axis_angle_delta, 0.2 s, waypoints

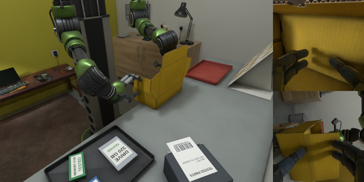R 374 -113 91, 4 98 -18, 1 18 98, 50, tips 0 -34 146, 12 33 147, -12 33 147. L 422 29 30, 5 -40 -91, 2 92 -40, 39, tips 0 29 145, 12 -28 147, -12 -28 146. Base. Camera 794 -556 435, -59 62 -52, 74 68 -3

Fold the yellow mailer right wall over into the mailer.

right position: 0.9 0.8 0.0; rotation: -0.99 0.05 0.13 11.6; gripper: 5.1; thumb: 0.0 0.0 0.0; index: 0.0 -0.1 0.0; middle: 0.0 -0.1 0.0
left position: 0.4 0.2 -0.7; rotation: 0.93 -0.29 -0.23 0.4; gripper: 5.7; thumb: 0.0 1.7 0.3; index: 0.0 0.0 0.0; middle: 0.0 0.0 0.0
base: 0.0 0.0 0.0
